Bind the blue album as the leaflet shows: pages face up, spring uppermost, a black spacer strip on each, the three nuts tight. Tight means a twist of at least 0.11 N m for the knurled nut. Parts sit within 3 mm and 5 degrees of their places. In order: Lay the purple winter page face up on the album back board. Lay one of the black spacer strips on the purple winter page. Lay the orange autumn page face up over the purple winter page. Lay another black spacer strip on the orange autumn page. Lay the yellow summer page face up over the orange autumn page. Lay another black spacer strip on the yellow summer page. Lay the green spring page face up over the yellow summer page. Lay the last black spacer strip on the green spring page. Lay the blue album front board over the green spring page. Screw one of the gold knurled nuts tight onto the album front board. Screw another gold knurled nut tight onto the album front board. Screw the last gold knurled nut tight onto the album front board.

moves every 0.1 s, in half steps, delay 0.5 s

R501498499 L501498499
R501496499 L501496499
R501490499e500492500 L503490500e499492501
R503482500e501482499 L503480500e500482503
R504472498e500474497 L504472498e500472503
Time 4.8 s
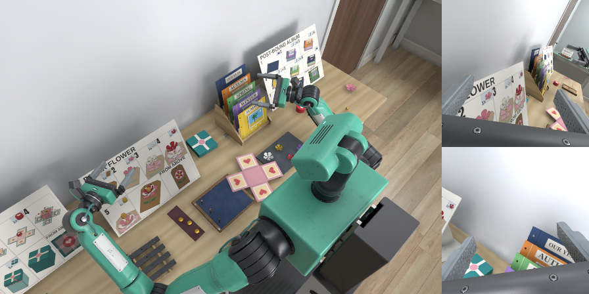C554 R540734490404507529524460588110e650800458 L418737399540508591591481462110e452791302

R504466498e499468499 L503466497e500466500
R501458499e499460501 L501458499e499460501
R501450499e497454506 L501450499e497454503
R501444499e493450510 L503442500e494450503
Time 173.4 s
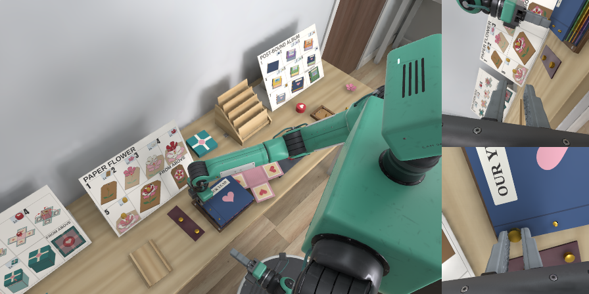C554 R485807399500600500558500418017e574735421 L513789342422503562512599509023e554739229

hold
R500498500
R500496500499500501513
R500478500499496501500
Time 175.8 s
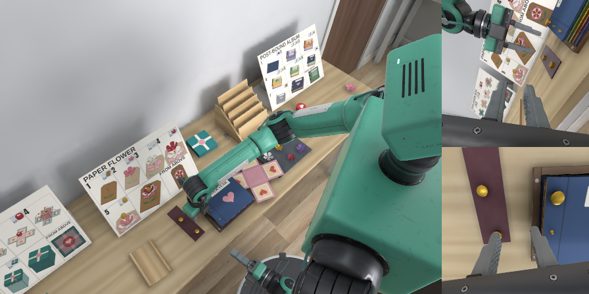C554 R483801381500600500563500578040e559722430 L513789342422503562512599509023e554739229

R498514482500444500500
R501526490500468500500
R501532496500488500500
R503524500
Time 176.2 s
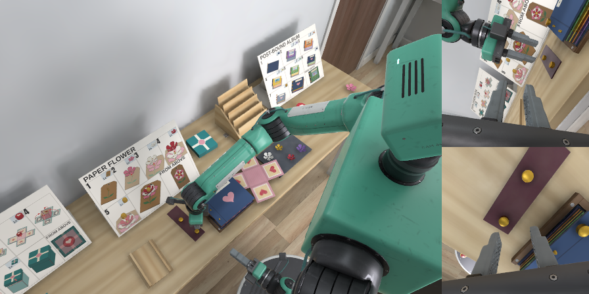C554 R482802375499600500497500600040e552717429 L513789342422503562512599509023e554739229

hold
hold
hold
R503510497500500500487
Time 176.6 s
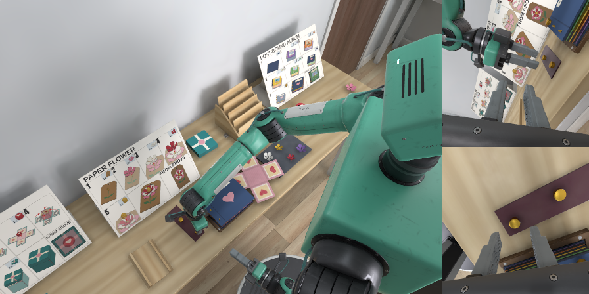C554 R481804370500600500451500587040e548715426 L513789342422503562512599509023e554739229

R503522497
R503526497
R503524500
R503522500
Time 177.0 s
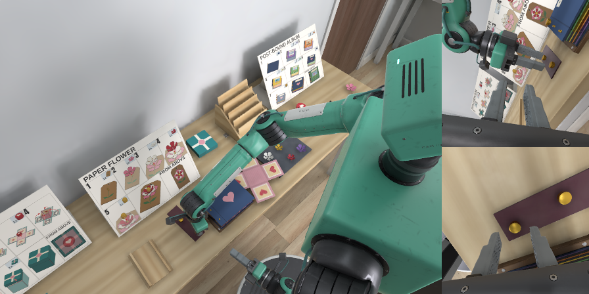C554 R481809370500600500449500586040e548716425 L513789342422503562512599509023e554739229

R501520501
hold
R503502500499500501473
hold
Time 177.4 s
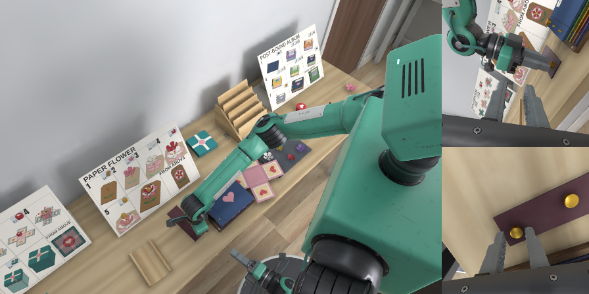C554 R481813369500600500449500586027e548718422 L513789342422503562512599509023e554739229

hold
hold
R501496501
R503478500501498501500
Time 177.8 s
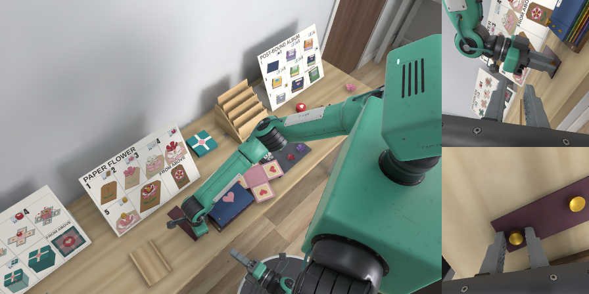C554 R481817370500600500449500586027e548719420 L513789342422503562512599509023e554739229

R503458500500492500500
R504442501501484499500
R506436506501472499500
R507452510500450500500
R512476517499430499500
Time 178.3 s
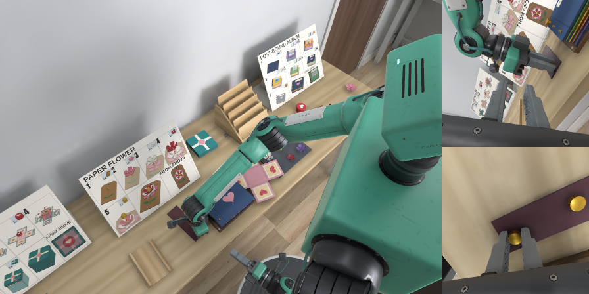C554 R482817370500600499449500586016e549719421 L513789342422503562512599509023e554739229

R516488518500416497500
R516488521501408499500
R518490522500404500500
R518490522499402499500
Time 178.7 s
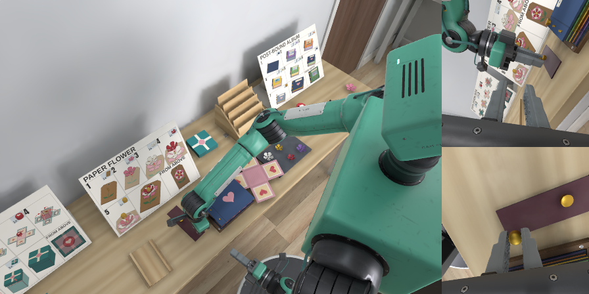C554 R482806370499600500439499579016e548715427 L513789342422503562512599509023e554739229

R518488522500402497500
R515488522501404499500
R516490521500402500500
R516490521499404499500
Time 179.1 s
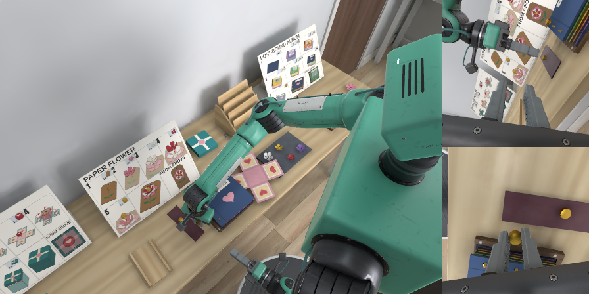C554 R484802374500600500406499534016e546708433 L513789342422503562512599509023e554739229

R518488522500404497500
R518488522501402499500
R518488522501400499500
R516488521500402500500
